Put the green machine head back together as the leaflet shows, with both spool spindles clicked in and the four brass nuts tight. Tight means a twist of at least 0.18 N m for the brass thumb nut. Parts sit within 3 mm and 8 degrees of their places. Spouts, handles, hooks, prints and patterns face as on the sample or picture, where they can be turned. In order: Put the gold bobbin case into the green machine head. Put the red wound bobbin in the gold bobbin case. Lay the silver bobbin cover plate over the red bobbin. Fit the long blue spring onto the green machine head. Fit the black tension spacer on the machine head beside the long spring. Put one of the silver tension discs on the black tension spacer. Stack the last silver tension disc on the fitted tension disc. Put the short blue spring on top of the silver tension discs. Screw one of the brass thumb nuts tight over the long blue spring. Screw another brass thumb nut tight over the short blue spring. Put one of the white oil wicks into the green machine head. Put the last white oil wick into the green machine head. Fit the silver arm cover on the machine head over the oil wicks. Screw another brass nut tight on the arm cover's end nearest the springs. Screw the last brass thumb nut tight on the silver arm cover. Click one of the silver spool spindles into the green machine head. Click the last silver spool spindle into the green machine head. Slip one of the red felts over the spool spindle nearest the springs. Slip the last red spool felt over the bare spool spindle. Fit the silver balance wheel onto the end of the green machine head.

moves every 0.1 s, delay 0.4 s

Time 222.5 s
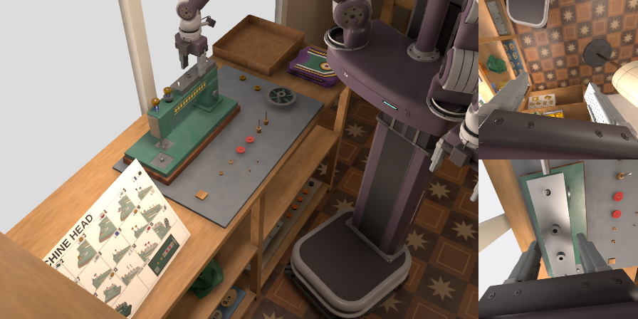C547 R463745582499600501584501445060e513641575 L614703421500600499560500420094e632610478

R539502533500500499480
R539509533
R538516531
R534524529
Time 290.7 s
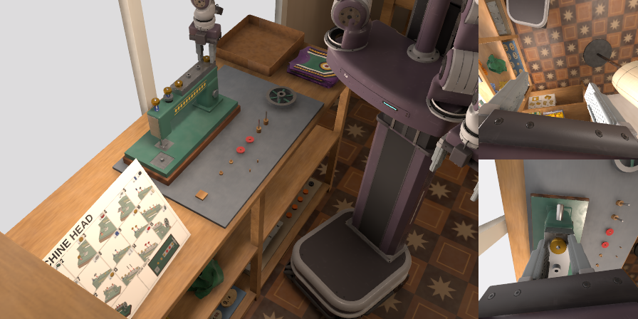C547 R473748597500600500598500478033e519640584 L614703421500600499560500420094e632612479

hold
hold
R501499499500500500477
hold
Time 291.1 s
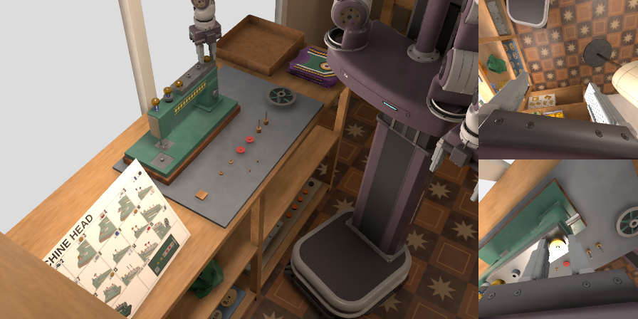C547 R473748597500600500583500556033e519640584 L614703421500600499560500420094e632612479

hold
hold
R501499500500504501493
R501499500500524501500
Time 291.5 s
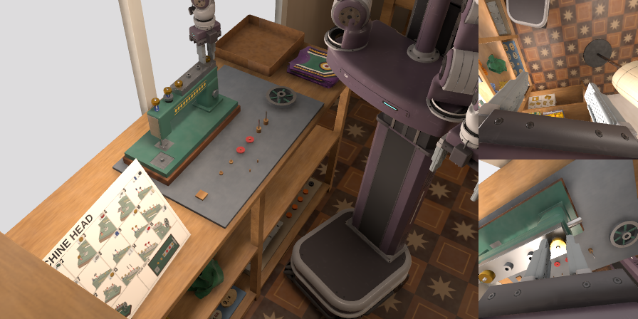C547 R473747597500600499577500564025e519640584 L614703421500600499560500420094e632612479

R501499500500544500500
R501499500499553500500
R501499500499555500500
R501499500500555500500
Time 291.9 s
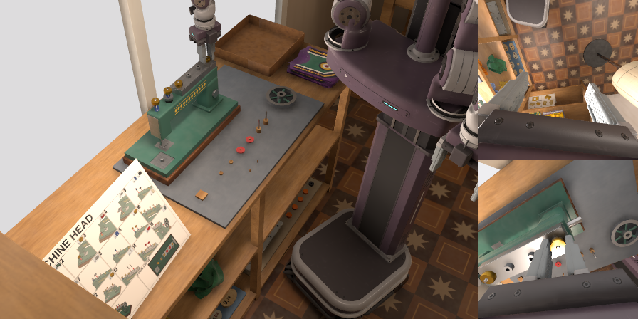C547 R473747597500600500581501558025e519639584 L614703421500600499560500420094e632612479

R501499500500555501500
R501499500499555501500
R501499500499555501500
R501499500499554500500
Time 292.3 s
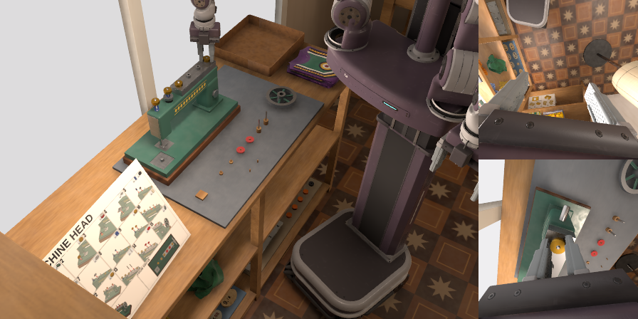C547 R473748597500600500598500482025e519640584 L614703421500600499560500420094e632612479

R501499500499555500500
R502499500499555500500
R502499500499555501500
R502499500499555501500
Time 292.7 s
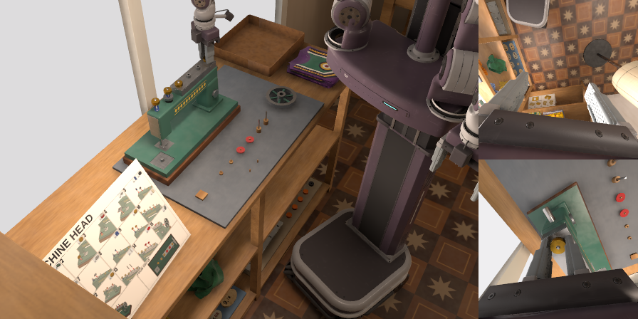C547 R473748597500600500553500415025e519639584 L614703421500600499560500420094e632612479

R502499500499555500500
R501499500499554500500
R501499499499555500500
R501499500499555501500
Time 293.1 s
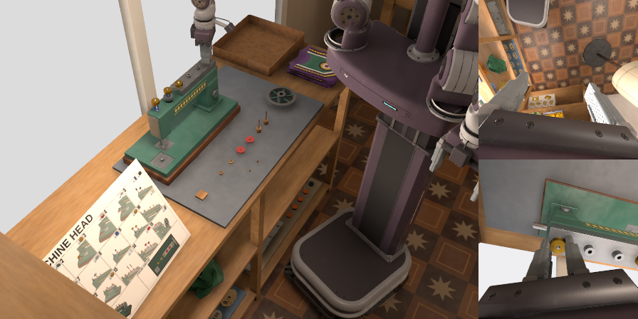C547 R473748597499600500472500404025e519639584 L614703421500600499560500420094e632612479

R501499500499555501500
R501499500499555501500
R501499500499555501500
R501499500500555501500
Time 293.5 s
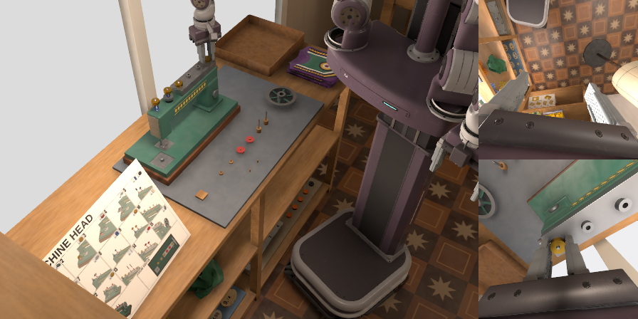C547 R473748597500600500410500456025e519640584 L614703421500600499560500420094e632612479

R501499500500555501500
R501499500500554501500
R501499500500554501500
R501499500500555501500
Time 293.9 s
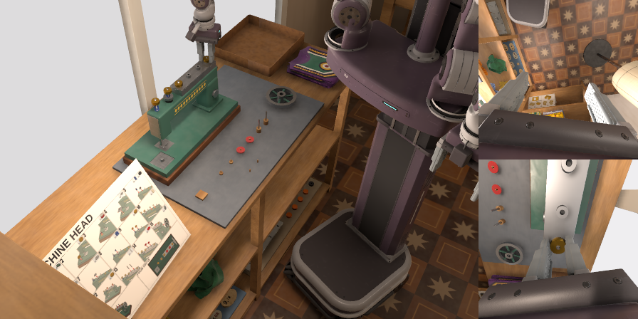C547 R473748597500600500407500538025e519640584 L614703421500600499560500420094e632612479

R501499500500551501500
R501499500500532501500
hold
hold
